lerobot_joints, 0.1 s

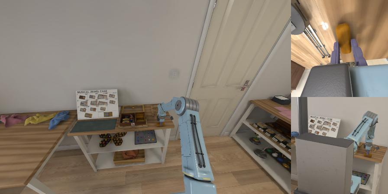R joints 15 58 20 80 -37 53 -92, 670 -35 831, 1 0 -100, 100 1 1, 26. Torso joints 524. Base. Camera 29 176 1534, 85 -8 -52, -10 -100 0
{"j1.pos": 14.5, "j2.pos": 57.6, "j3.pos": 19.6, "j4.pos": 80.1, "j5.pos": -37.0, "j6.pos": 53.4, "j7.pos": -92.1, "grip.pos": 37, "t1.pos": 523.6, "forward.pos": 0.0, "left.pos": 0.0, "turn_left.pos": 0.0}

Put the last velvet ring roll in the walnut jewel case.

{"j1.pos": 14.7, "j2.pos": 55.2, "j3.pos": 20.2, "j4.pos": 80.1, "j5.pos": -36.9, "j6.pos": 56.3, "j7.pos": -93.6, "grip.pos": 26, "t1.pos": 523.6, "forward.pos": 0.0, "left.pos": 0.0, "turn_left.pos": 0.0}
